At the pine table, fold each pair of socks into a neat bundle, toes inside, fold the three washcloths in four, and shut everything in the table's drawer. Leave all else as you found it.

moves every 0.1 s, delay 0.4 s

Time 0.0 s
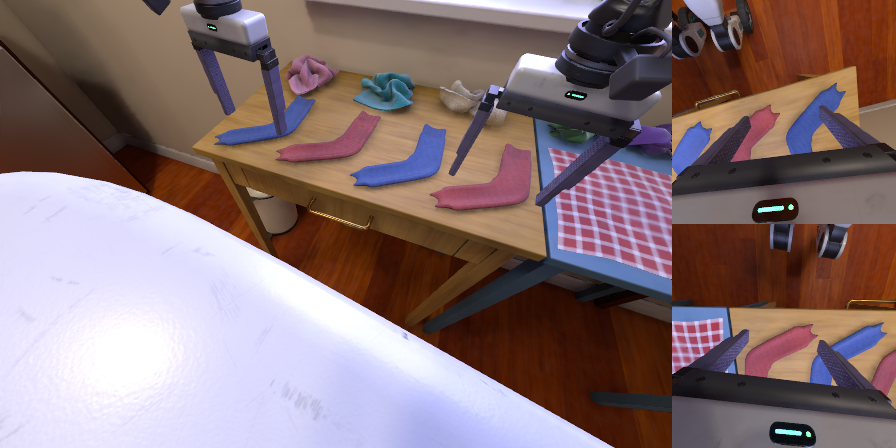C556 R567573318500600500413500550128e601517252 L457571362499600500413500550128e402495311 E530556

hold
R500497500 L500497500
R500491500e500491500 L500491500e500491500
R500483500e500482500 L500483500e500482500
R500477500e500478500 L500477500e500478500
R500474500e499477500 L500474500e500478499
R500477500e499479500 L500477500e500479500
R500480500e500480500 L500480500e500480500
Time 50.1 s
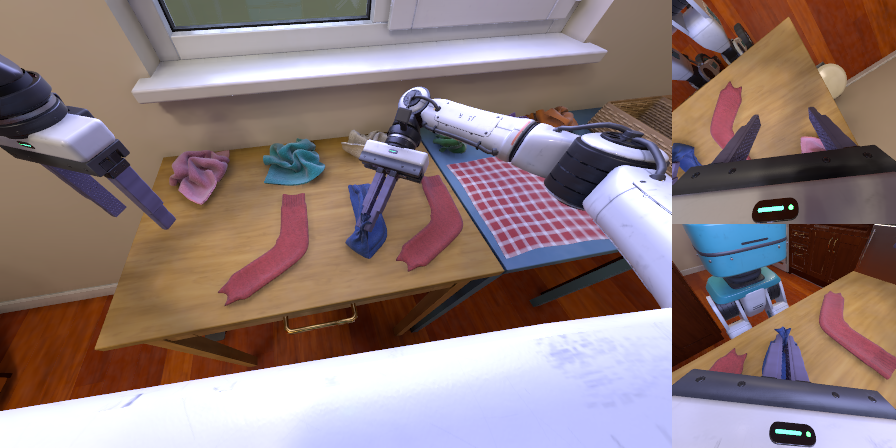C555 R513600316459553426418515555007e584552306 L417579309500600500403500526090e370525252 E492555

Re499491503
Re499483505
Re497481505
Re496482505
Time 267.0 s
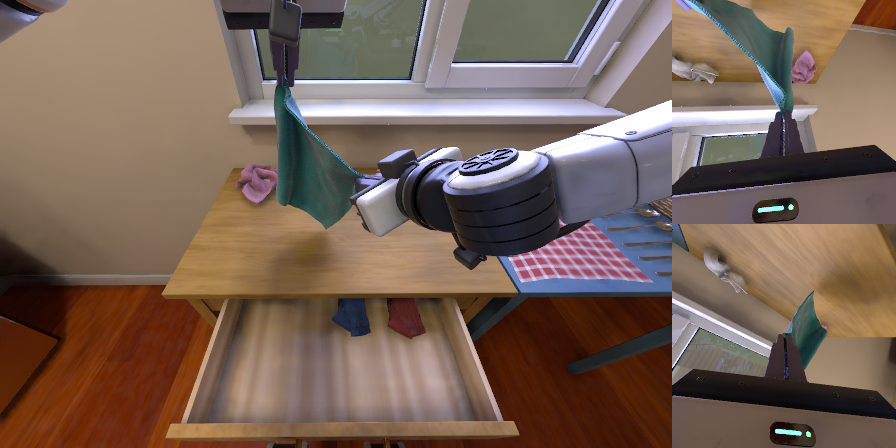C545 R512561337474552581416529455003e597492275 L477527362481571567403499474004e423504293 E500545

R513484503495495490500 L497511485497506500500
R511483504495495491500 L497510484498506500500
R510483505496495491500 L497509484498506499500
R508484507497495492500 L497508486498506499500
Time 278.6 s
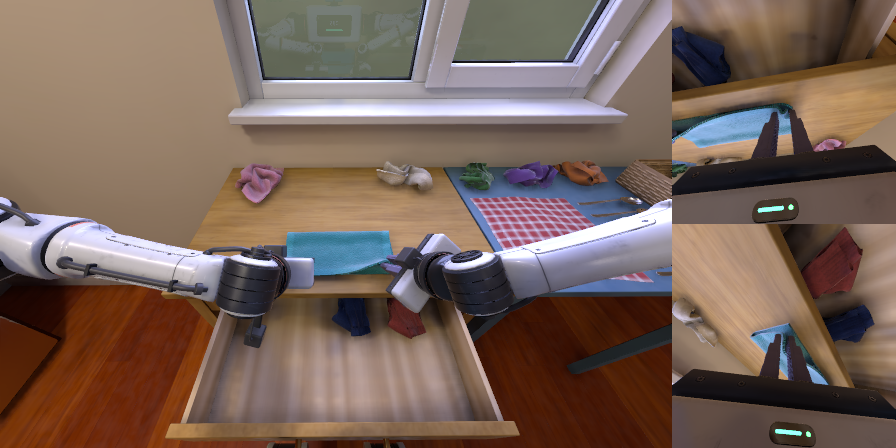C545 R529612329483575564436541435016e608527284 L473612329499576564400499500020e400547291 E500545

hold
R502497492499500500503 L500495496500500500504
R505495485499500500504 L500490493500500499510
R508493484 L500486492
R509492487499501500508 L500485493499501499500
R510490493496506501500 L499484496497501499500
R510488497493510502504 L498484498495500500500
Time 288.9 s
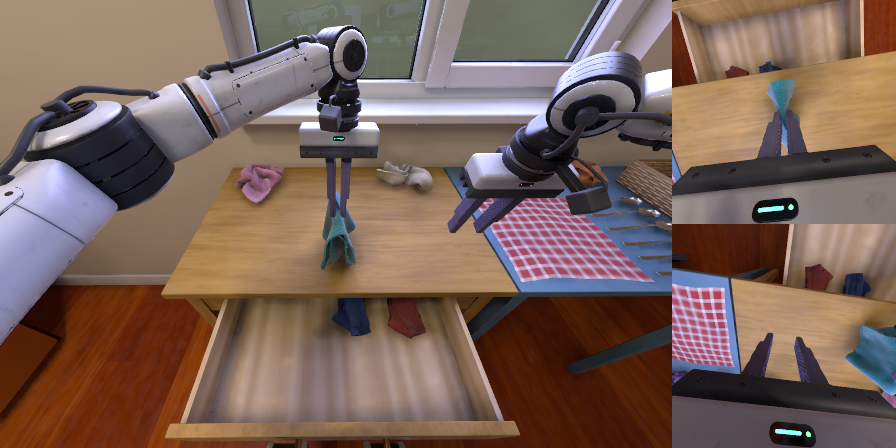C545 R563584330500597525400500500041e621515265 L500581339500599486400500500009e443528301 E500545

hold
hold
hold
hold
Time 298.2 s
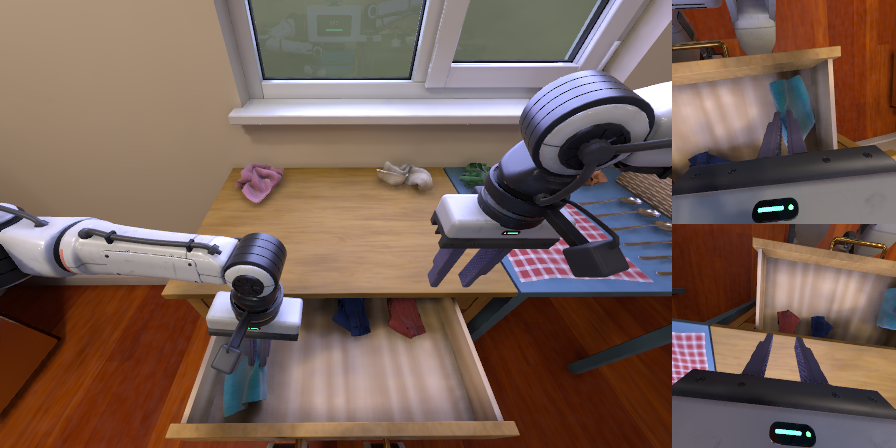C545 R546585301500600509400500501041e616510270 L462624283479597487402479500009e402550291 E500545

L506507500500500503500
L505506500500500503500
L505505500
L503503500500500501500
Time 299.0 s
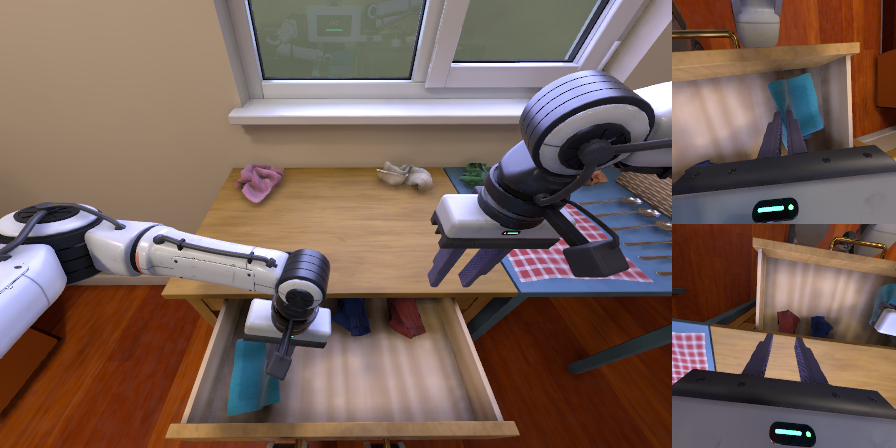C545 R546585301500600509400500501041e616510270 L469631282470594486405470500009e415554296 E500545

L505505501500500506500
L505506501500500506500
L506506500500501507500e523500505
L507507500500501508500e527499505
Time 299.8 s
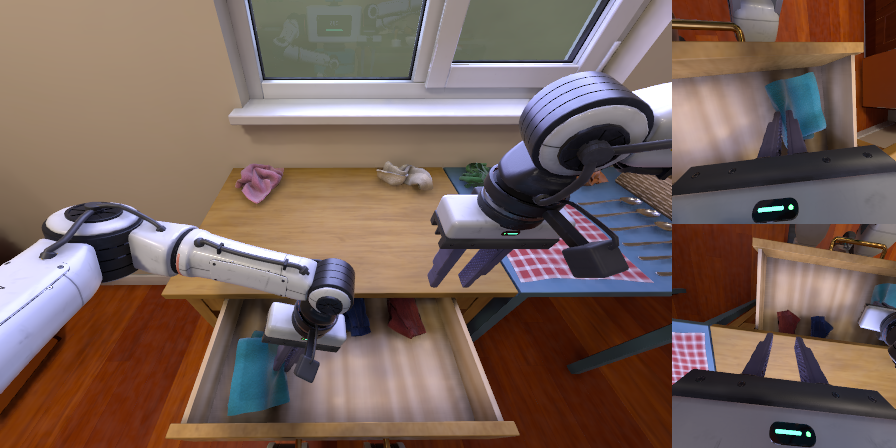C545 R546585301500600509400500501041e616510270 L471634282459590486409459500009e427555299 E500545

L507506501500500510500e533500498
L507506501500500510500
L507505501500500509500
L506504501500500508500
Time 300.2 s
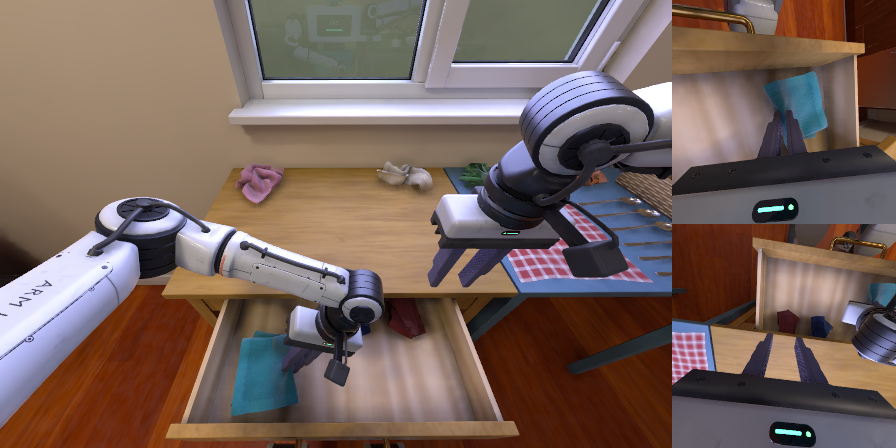C545 R546585301500600509400500501041e616510270 L475637283448584487415447500009e440555300 E500545

L505504501500500507500
L505503500500500506500
L503502500
hold
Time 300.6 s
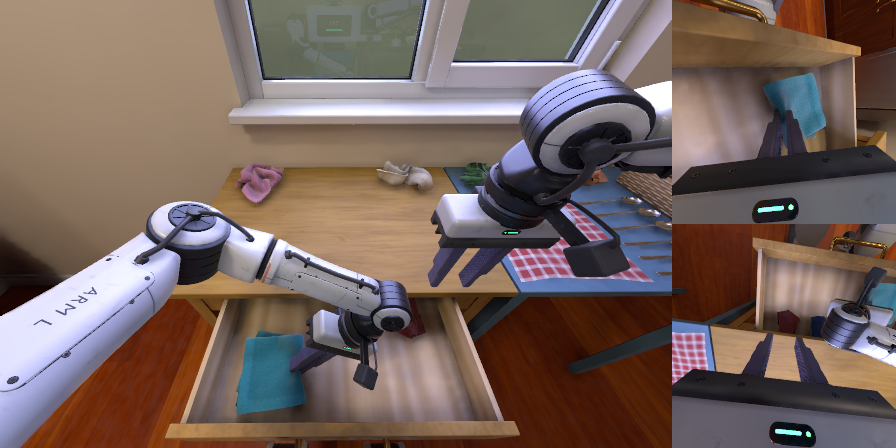C545 R546585301500600509400500501041e616510270 L478639283436575486424435500009e454557298 E500545

hold
hold
L500499500501500500508
L500498500501500500510
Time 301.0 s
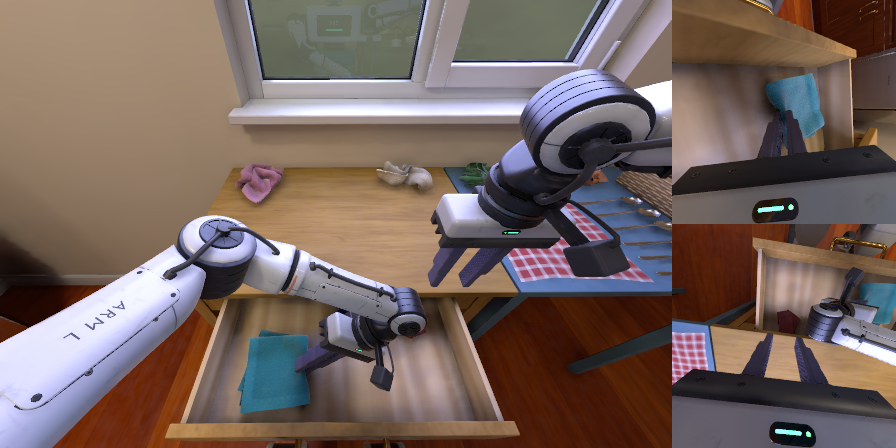C545 R546585301500600509400500501041e616510270 L480641283430570486430429500009e461560295 E500545

L500498500500500500509
L500499500499500500517
L500499500
L500499500
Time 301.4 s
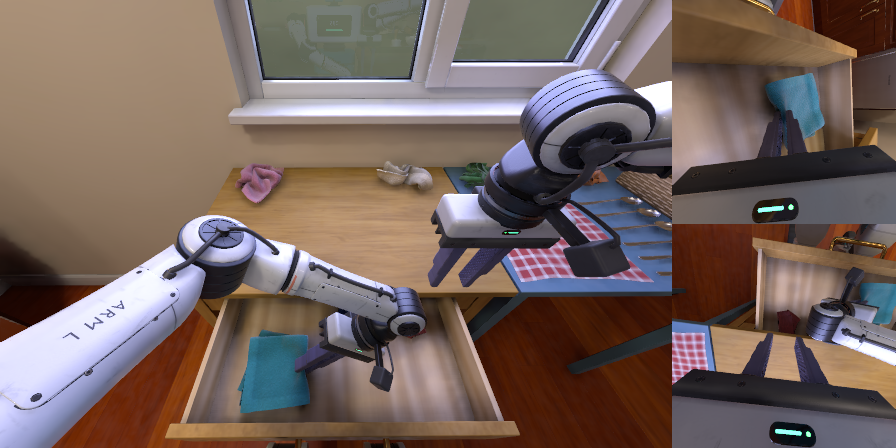C545 R546585301500600509400500501041e616510270 L480641283430570486429429500009e460559295 E500545

L500499500
hold
hold
hold
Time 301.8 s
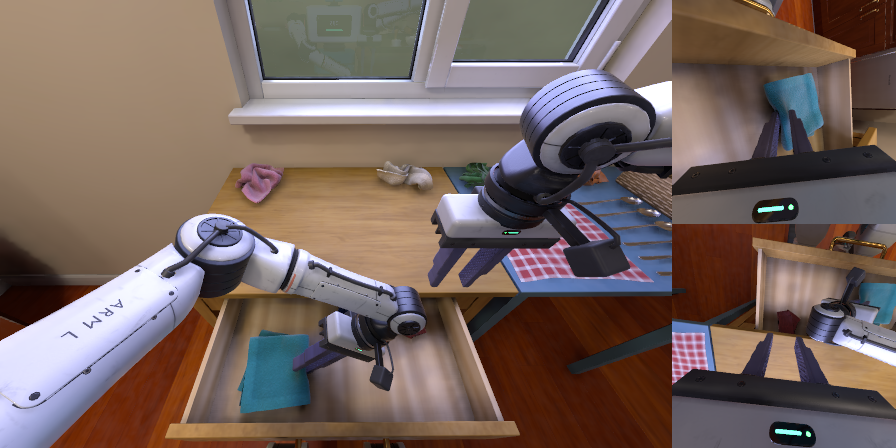C545 R546585301500600509400500501041e616510270 L480640283430570486429429500019e460559295 E500545

hold
R505499503
R511499506
R516498509
R517497510
R519497512 L503498500
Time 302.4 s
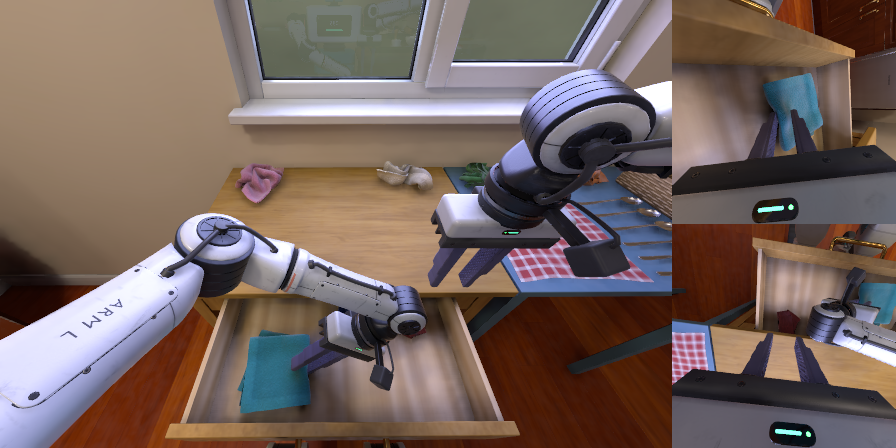C545 R546585301500600509400500501041e616510270 L480640283430570486429429500026e460559295 E500545

R520497514 L508496500
R520497516 L513492500500500499500
R519497517 L514487500500500497500
R516498519 L510483500501500492500e490484507
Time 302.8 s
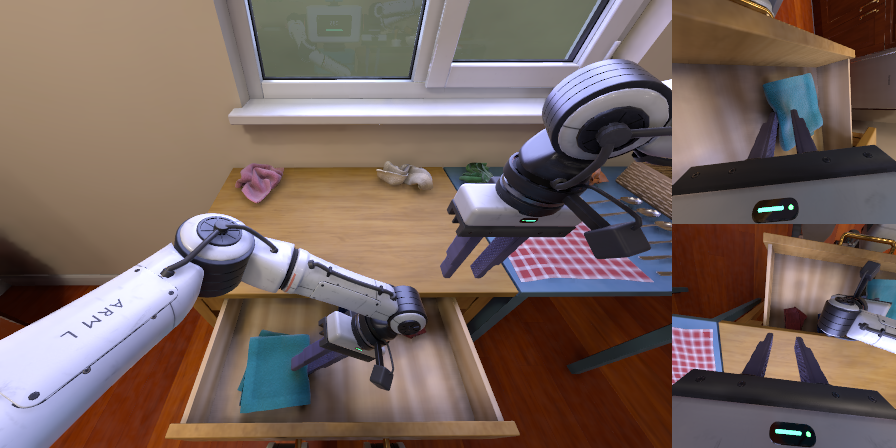C545 R553584306500600509400500501041e620512266 L480640283430570486429429500026e460559295 E500545

R513499520 L504480500501500486500e476471514
R510500520e497498504 L501479500500500483500e468466515
R507500518 L500479500499500484503e464472511
R504499516503500499500 L499482500499500484500
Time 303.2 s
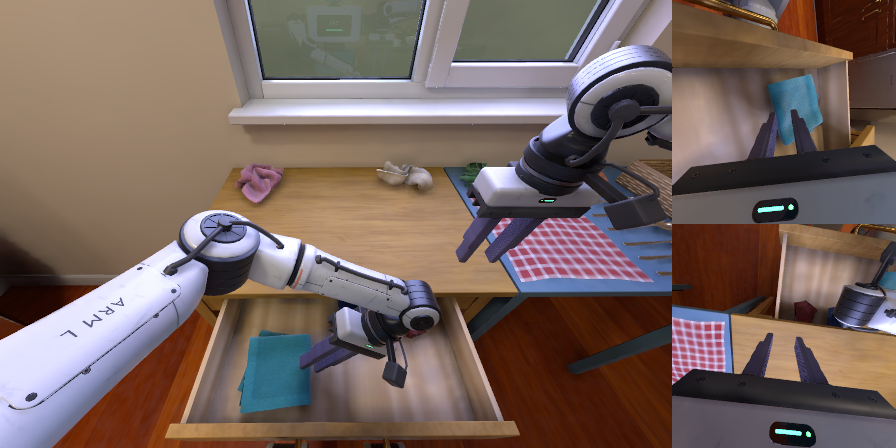C545 R561583313500600509400499501041e623515263 L485635283433573486427432500026e462557295 E500545

R501500515505500500500 L496485500499500484506
R499499513505500500500 L491487500499499484500
R500500512505500500500 L488488501500499485503
R500500511506500500500 L485489502500500486500
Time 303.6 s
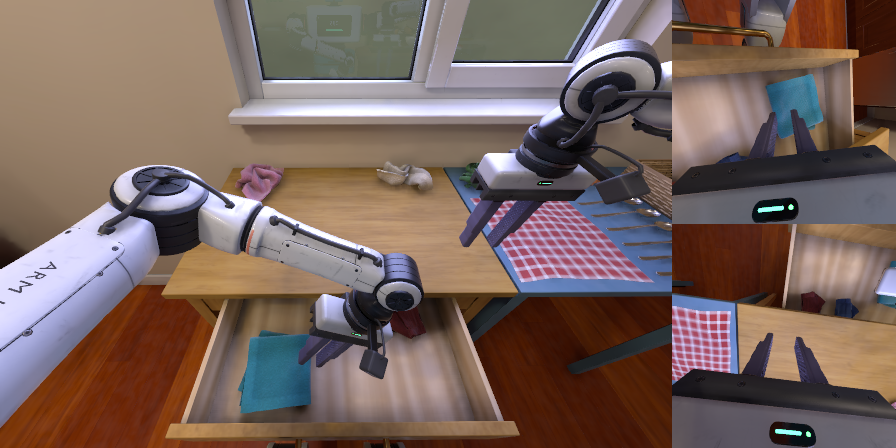C545 R566583321500600509400500501041e622515264 L486626283453587487412452500027e449545301 E500545

R500500508505500500500 L483491501499500487503
R500500507505500500500 L482493501499500488500
R500500506504500500500 L482494501500500489500
R500500504503500499500 L483495501500500490500
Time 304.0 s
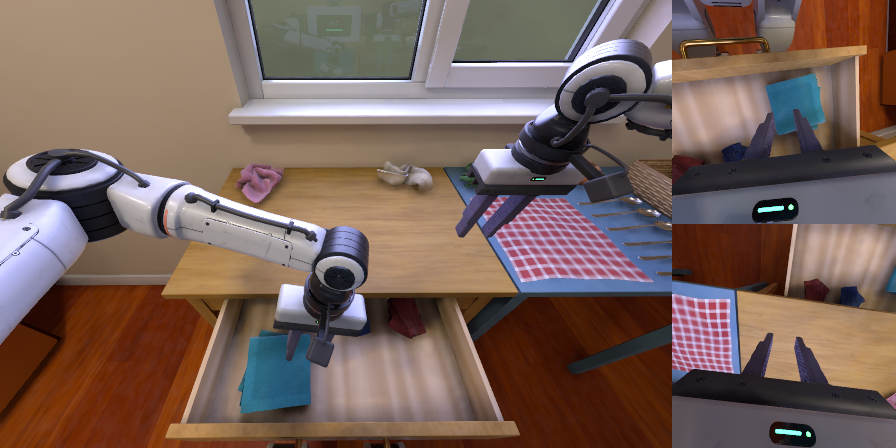C545 R566583327500599517400500501041e622515265 L482620284475596487403475500035e429540301 E500545

R500500503503500500500 L485497502500500492500
L491499501500500495500
R500500500
hold
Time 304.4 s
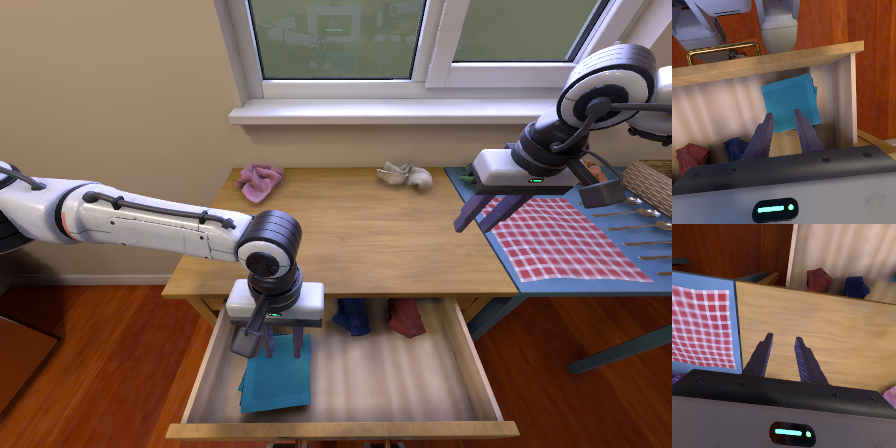C545 R566583330500597523400500500041e622516264 L474617284494599487400494500038e406539295 E500545

hold
L494502495498499500500
L489504490497499500500
L485506486496499499500
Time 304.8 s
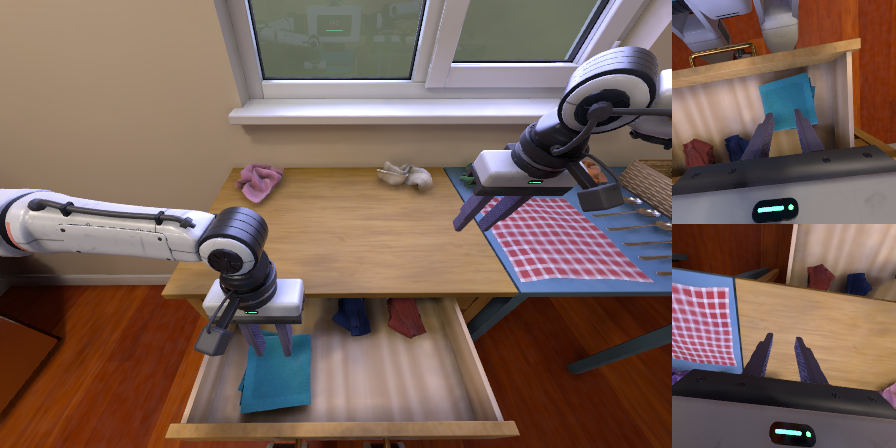C545 R566583330500597526400500500041e623516264 L471617285500599487400500500038e396539289 E500545

L484508485496498499500
L484510484495498499500
L485512484494498498500
L485514484494497498500e484505484
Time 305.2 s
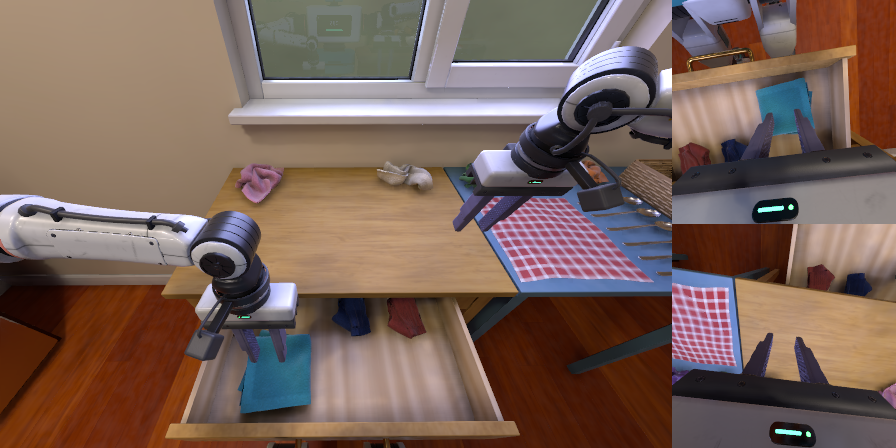C545 R566583330500597525400500500041e623516264 L468618282501599484400500499038e394540288 E500545

L487516484495497499500
L490517486495498499500
L492519487495498498500
L494520489
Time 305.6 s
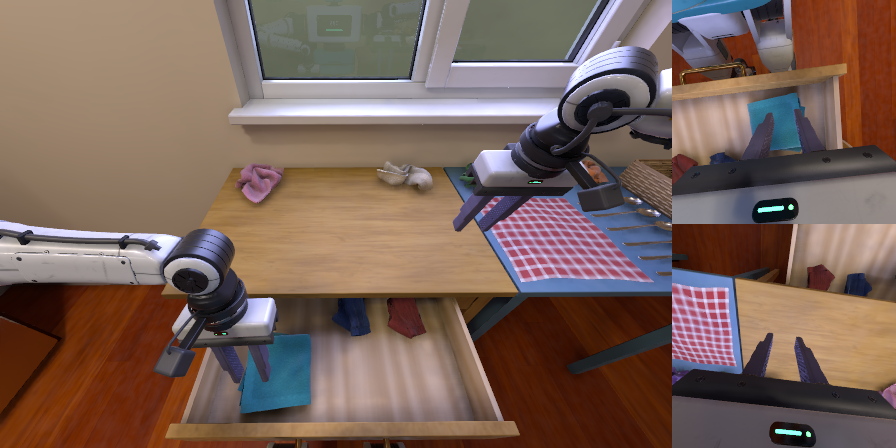C545 R566583330500597525400500500041e623516264 L460623275504597476400503496038e386543281 E500545

L496522490
L497522494
L499520497
L500517499
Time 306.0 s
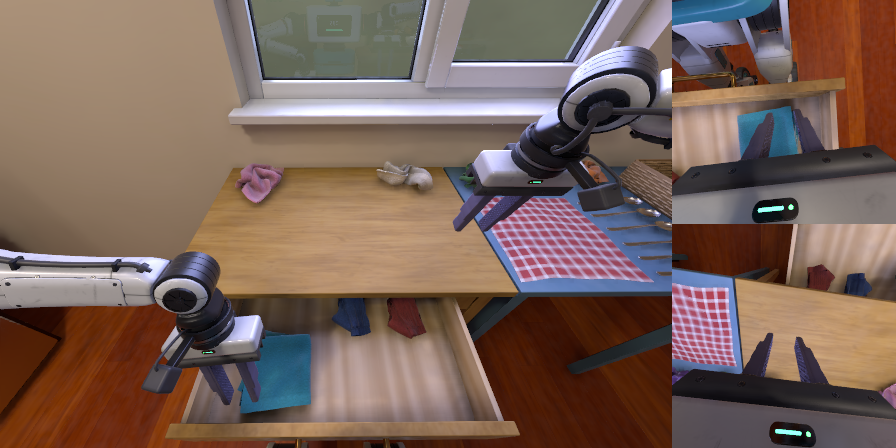C545 R566583330500597525400500500041e623516264 L456631268507595469400505492038e381546275 E500545

L500515500500500500500
L500509500
hold
hold
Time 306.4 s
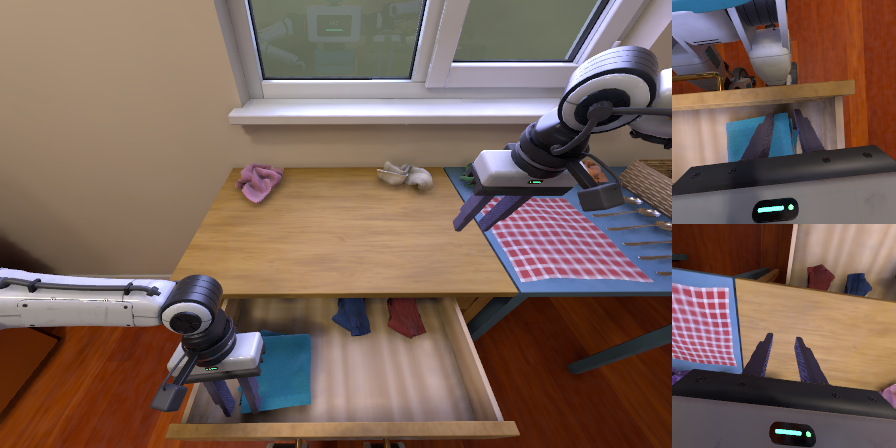C545 R566582330500597525400500500041e623516264 L455640266507595469400505492038e381551274 E500545

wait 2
L500502500
hold
L500501500500500500503
L499501500500500500503
L500502500500500501495
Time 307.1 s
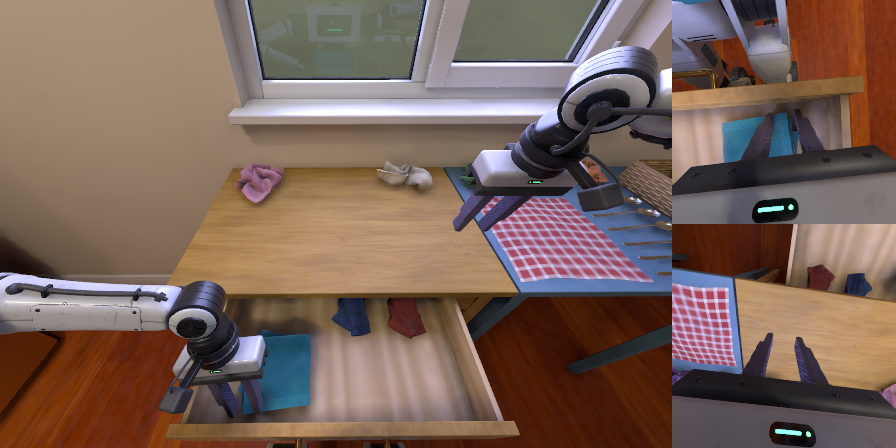C545 R566583330500597525400500500041e623516264 L455643266507595469400505492038e381553274 E500545

hold
L501502500500500500486
L500502500
L500502500499499501490
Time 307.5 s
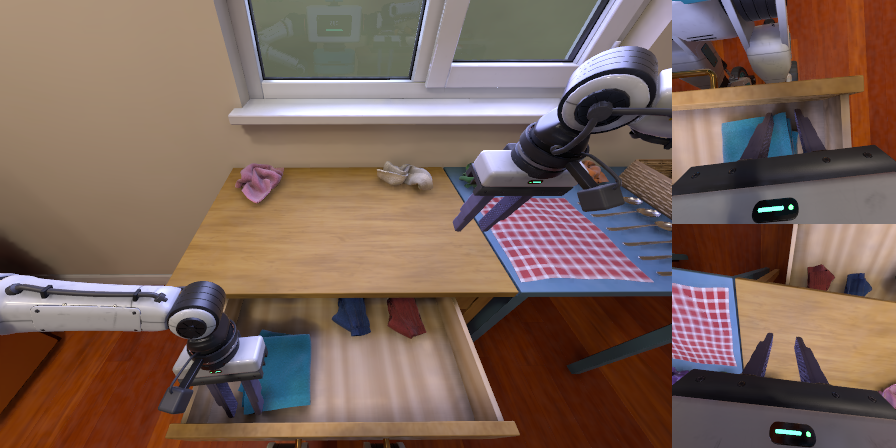C545 R566583330500597525400500500041e622516264 L455643266507595469400505492041e381553274 E500545

L501502500499499501490
L501502500500500501495
hold
L501501500500500500493
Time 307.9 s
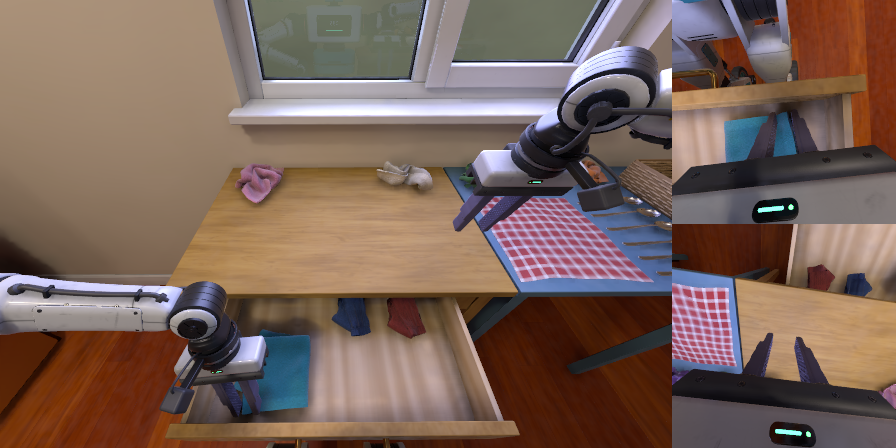C545 R566583330500597525400500500041e622516264 L456644266507595469400505492027e381553274 E500545

L501502500500500500493
L501502500
L502501500
hold
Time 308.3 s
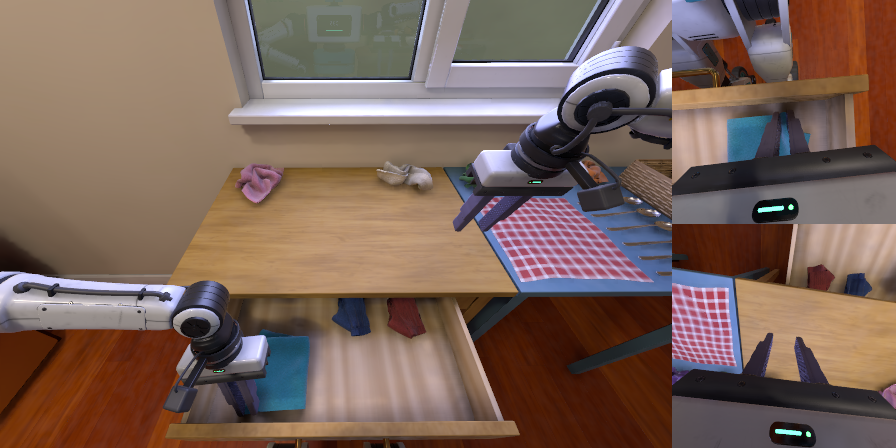C545 R566583330500597525400500500041e622516264 L456643266507595469400505492014e382553275 E500545

L501502500
hold
hold
L501498500
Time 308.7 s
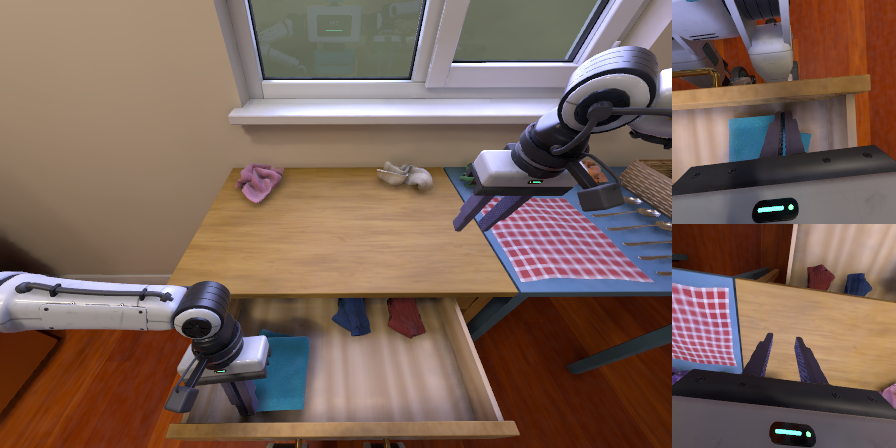C545 R566582330500597525400500500041e623516264 L457644266507595469400505492006e383554275 E500545

L502495500
L503493501
L504491501
L504489501
L503489501
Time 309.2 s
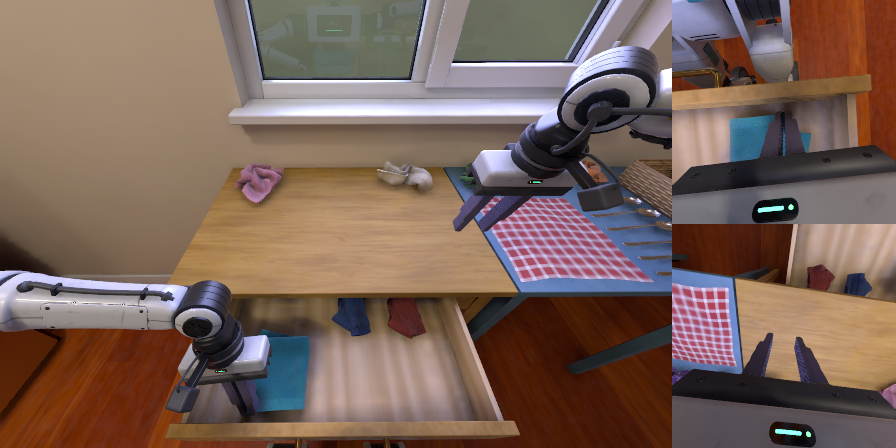C545 R566583330500597525400500500041e623516264 L457643266507595469400505492006e383554275 E500545

L503489501
L503490501
L503491501
L502493501
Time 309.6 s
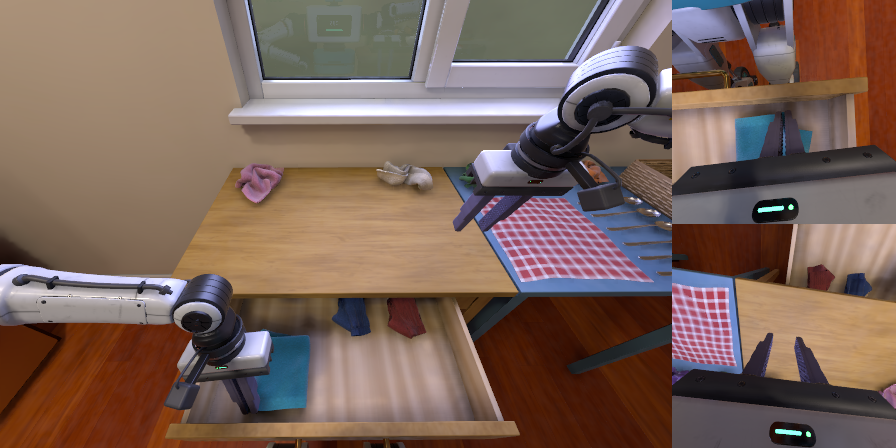C545 R566582330500597525400500500041e623516264 L459639266507595469400505492005e383552276 E500545

L501496500
hold
hold
L501499503500502500500
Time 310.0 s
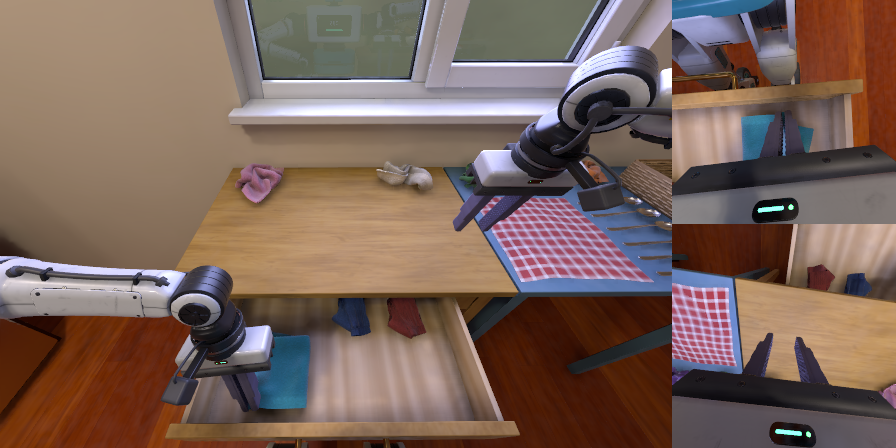C545 R566582330500597525400500500041e622516264 L460635267507595469400505492005e383551277 E500545

L501498506500505500500
L501497508500506500500
L501498509500507500500
L500499508500508500500
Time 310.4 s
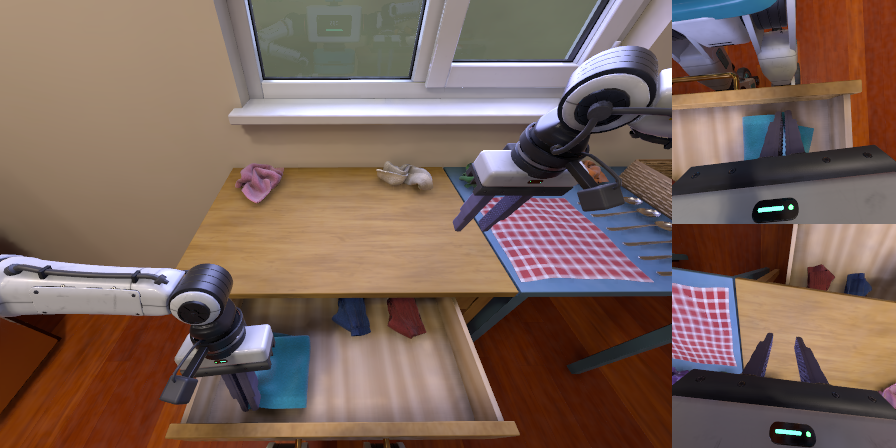C545 R566582330500597525400500500041e623516264 L460634267507595469400505492005e384550277 E500545

L499499508500508500500
L498500507500507500500
L496502506500506500500
L493505505500506500500
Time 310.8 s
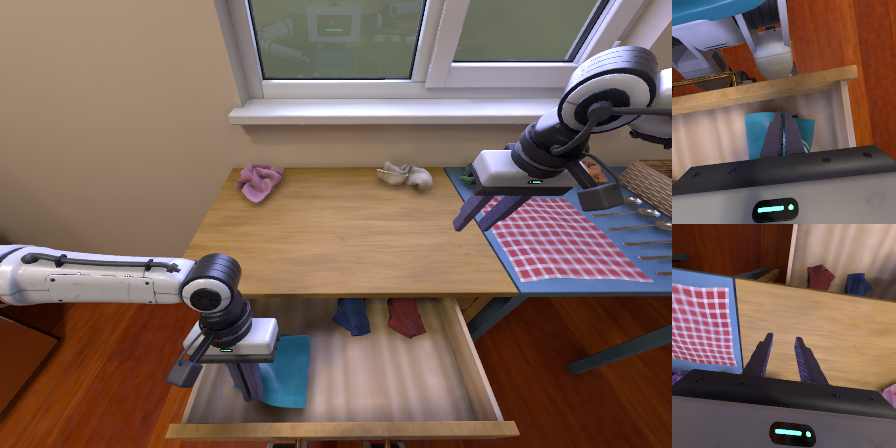C545 R566583330500597525400500500041e623516264 L461633271504595468400505502005e386550280 E500545

L490507504500505500500
L490508503501505500500
L491508502501504500500
L492508501500503500500
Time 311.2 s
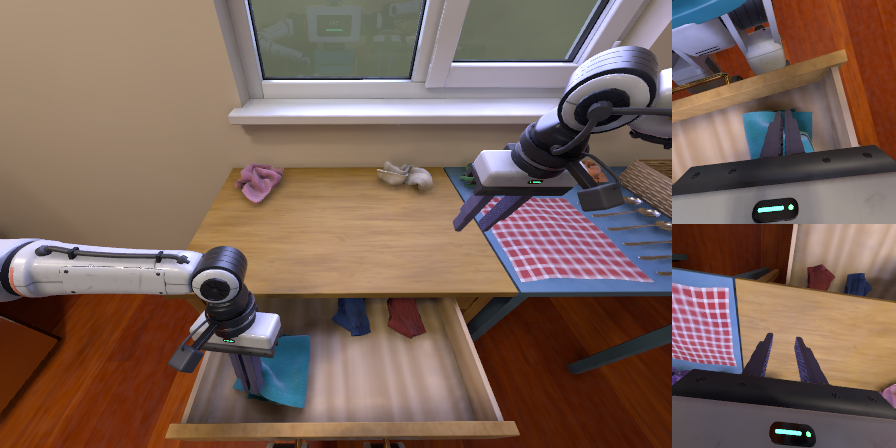C545 R566583330500597525400500500041e622516264 L459633273501595468401505513005e388549282 E500545

L493508501
L495507500
L495506500
L496506500
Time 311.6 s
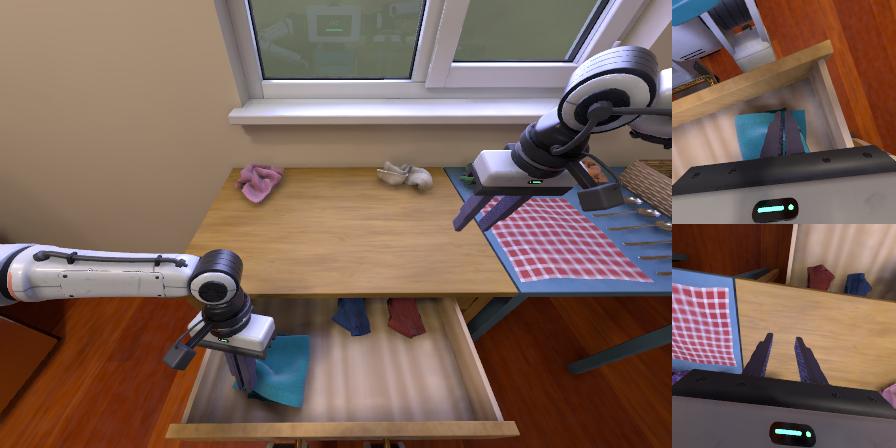C545 R566583330500597525400500500041e622516264 L455637275499595469402505519005e386550280 E500545

L497505500
L499503500
hold
hold
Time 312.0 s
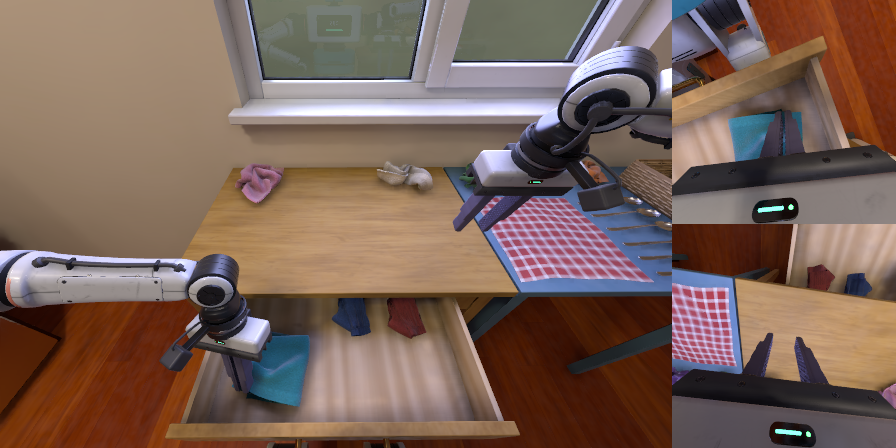C545 R566583330500597525400500500041e623516264 L452640275498595468402505520005e385551279 E500545

L498499500500500500510e500495501
L497498500500500500525e499495500
L496498500
L497498500
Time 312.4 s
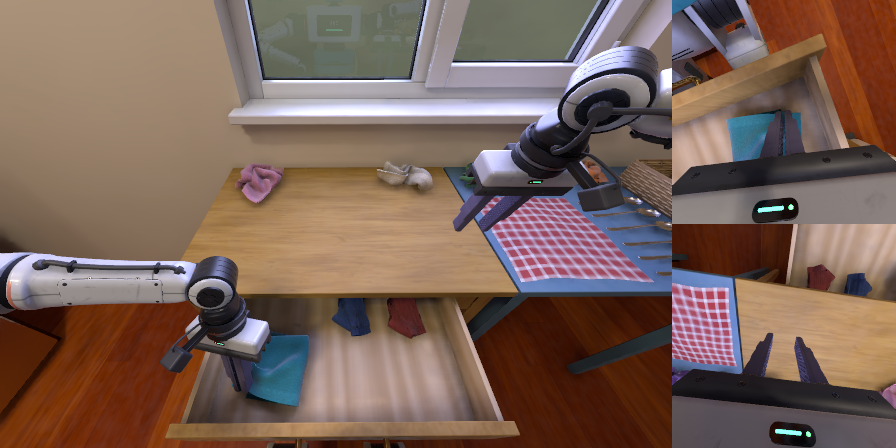C545 R566583330500597525400500500041e623516264 L452641275498595468402505520005e385552278 E500545

hold
hold
hold
L499492501
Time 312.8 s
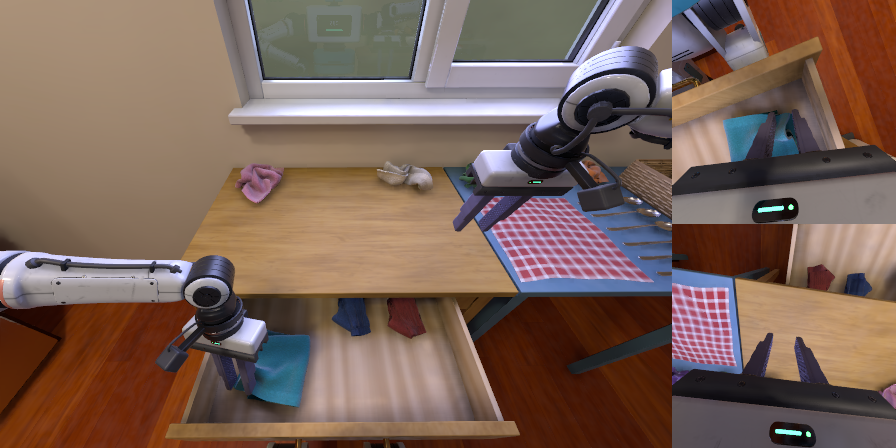C545 R566583330500597525400500500041e623516264 L451640275498595468402505520030e384550278 E500545

L499484502
L500478504
L500475505501499501505
L502474507504497501500
L504473509506495501509
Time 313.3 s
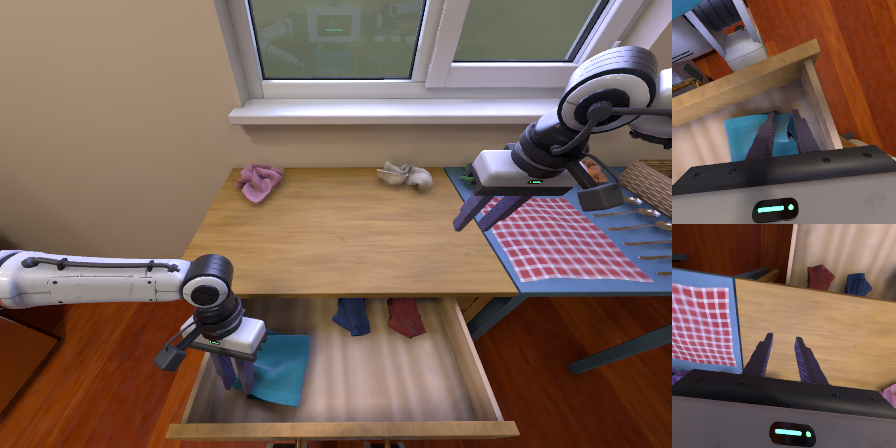C545 R566583330500597525400500500041e623516264 L450638275498595468402505520030e383549277 E500545

L507472511507494501500
L509472513508494501504
L512473514508494500500
L514475515507495500504e508484509
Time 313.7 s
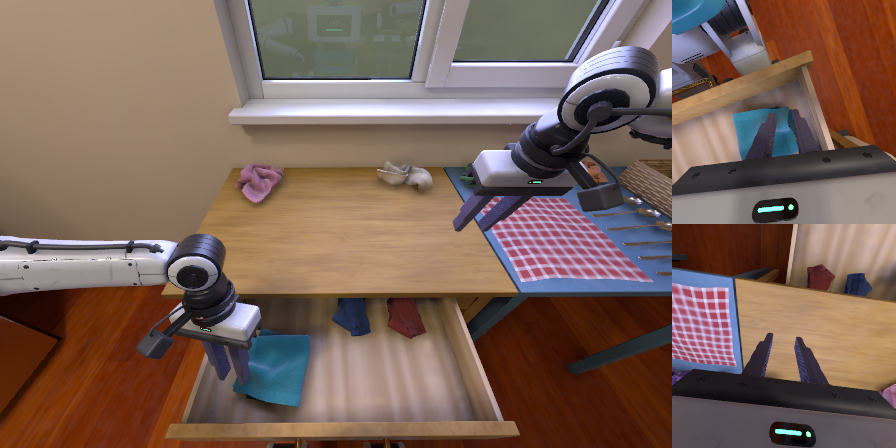C545 R566583330500597525400500500041e623516264 L451628277498596471402504518035e382545277 E500545

L515477515507495501500
L515480515506495501503
L514483514505496500500
L512486512504497500500
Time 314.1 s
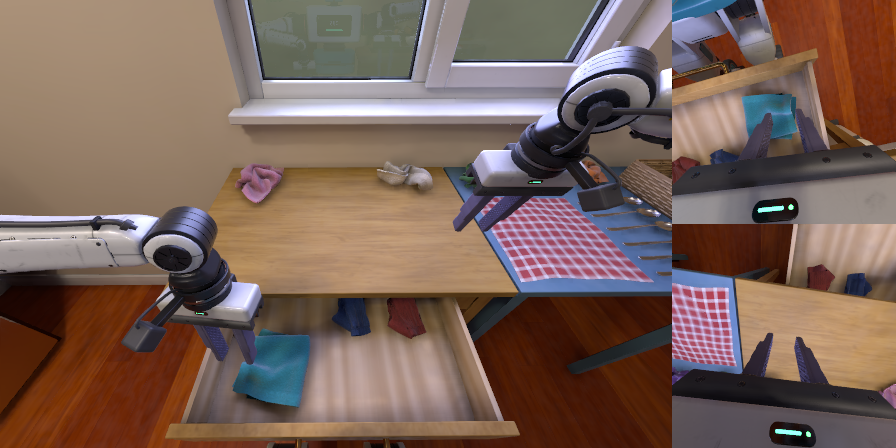C545 R566583330500597525400500500041e622516264 L455615283500599483400501509043e382539278 E500545

L507492507503498500500
hold
hold
hold
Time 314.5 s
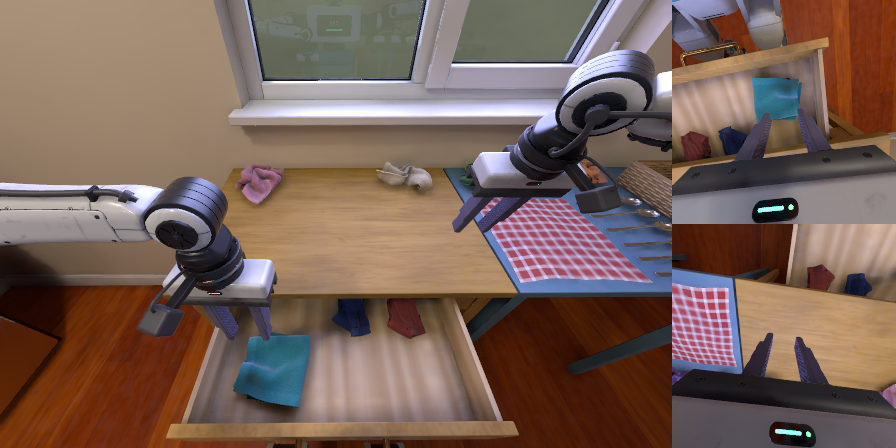C545 R566583330500597525400500500041e622516264 L461607289499600492400500502050e388534283 E500545

hold
L499503499501505499500
L498505499501510498500
L497506499502512497500
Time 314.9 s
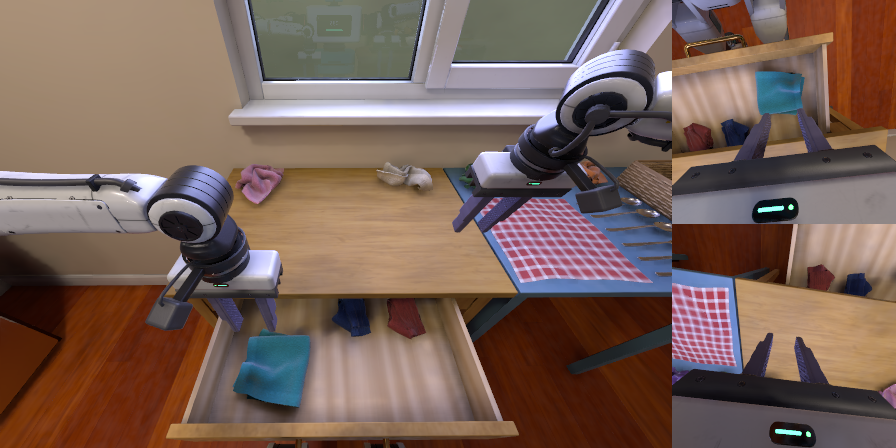C545 R566583330500597525400500500041e623516264 L463605291499600495400499500050e389532284 E500545

L497506499502513497500
L497506499503514497500
L497506498503514497500
L497507498502515497500
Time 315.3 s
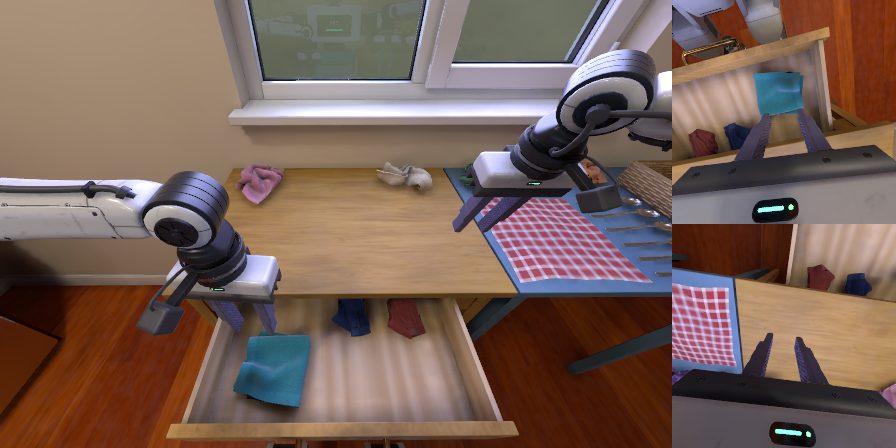C545 R566583330500597525400500500041e623516264 L462606291501600496400502510050e388533283 E500545

L497507498502515496503
L497507498503516496500
L497507498503516496500
L496507498503516497500
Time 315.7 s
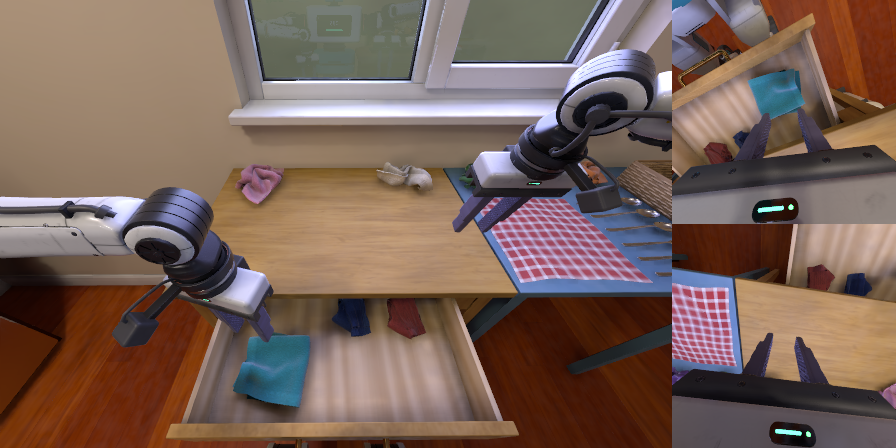C545 R566583330500597525400500500041e623516264 L461609290505600499405505531050e384535280 E500545

L496507498503516497500
L497508498503517496500e490501487
L497508498503517496500
L496507498504517496500
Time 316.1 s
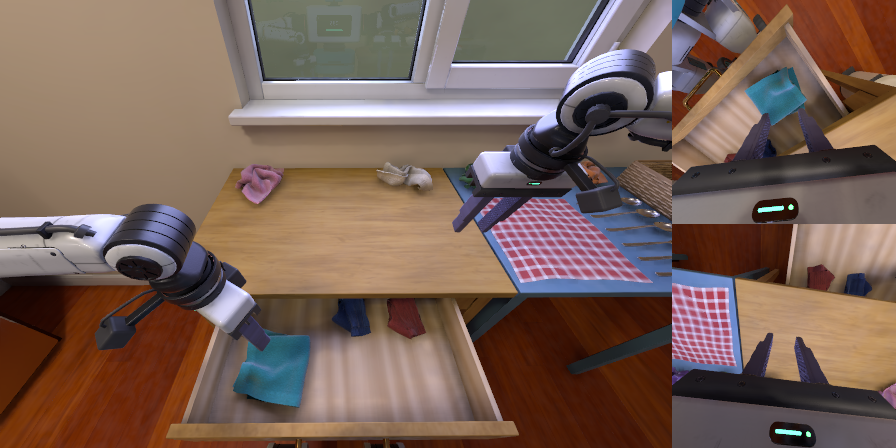C545 R566583330500597525400500500041e623516264 L460612289512599501416509553053e379538274 E500545

L496507497503517496503
L496507497503517496500
L496508497503517496500
L497508497503517496500
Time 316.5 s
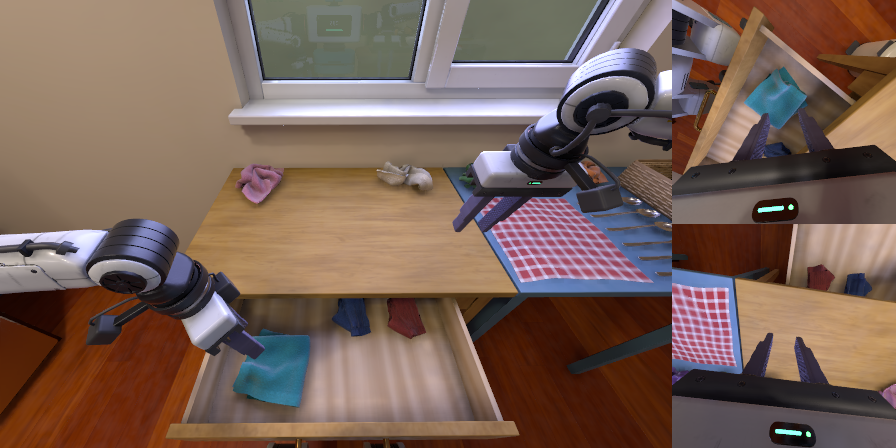C545 R566583330500597525400500500041e623516264 L458615288518598502433510574053e375539269 E500545

L497508498503517497500
L496507498503517497500
L496507497503516496500
L497507497503516496503
